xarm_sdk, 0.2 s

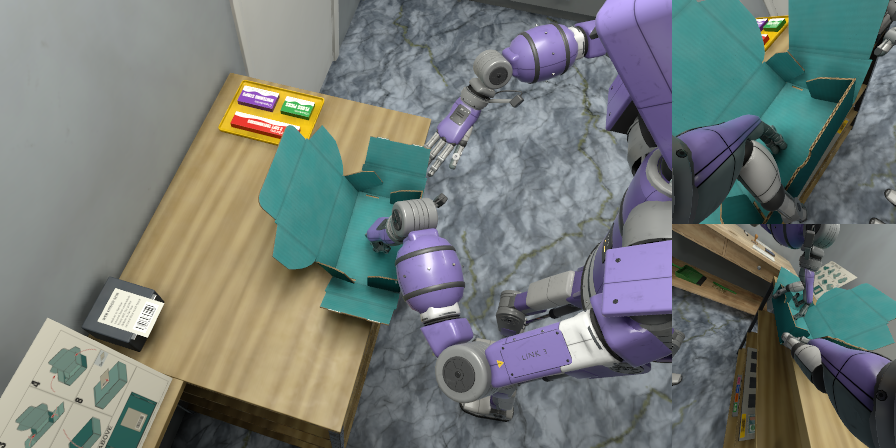R 350 -265 909, 0 -1 -100, 49 87 -1, 29, tips 55 104 75, 27 144 96, 3 152 103, -17 144 98. L 418 24 891, -31 12 -94, -87 36 34, 79, tips 16 4 124, 23 -89 126, 6 -91 125, -10 -41 63. Base. Camera 379 555 1994, 15 -45 -88, -96 -29 -2
right.set_servo_cartesian([349.8, -264.6, 908.9, -179.3, 0.1, 150.9])
right.set_gripper_position(257)
right.move_thumb(55.2, 104.0, 74.5)
right.move_index(26.8, 143.8, 96.5)
right.move_middle(3.3, 152.2, 103.4)
right.move_ring(-17.4, 144.4, 97.6)
left.set_servo_cartesian([417.9, 23.9, 891.4, 160.3, -0.5, -112.2])
left.set_gripper_position(700)
left.move_thumb(15.6, 3.8, 123.8)
left.move_index(22.9, -89.5, 125.6)
left.move_middle(5.9, -90.9, 124.9)
left.move_ring(-10.1, -41.0, 62.9)
base.move(0.0, 0.0, 0.0)

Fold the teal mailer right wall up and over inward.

right.set_servo_cartesian([367.5, -245.3, 908.9, -179.3, 0.1, 157.9])
right.set_gripper_position(269)
right.move_thumb(55.3, 104.3, 74.7)
right.move_middle(4.3, 155.2, 100.4)
right.move_ring(-18.0, 144.9, 97.5)
left.set_servo_cartesian([413.3, 27.3, 878.5, 157.8, 0.0, -112.3])
left.set_gripper_position(570)
left.move_thumb(15.3, -1.9, 124.8)
left.move_index(23.6, -90.7, 125.6)
left.move_middle(6.0, -91.8, 125.2)
left.move_ring(-10.1, -41.0, 62.8)
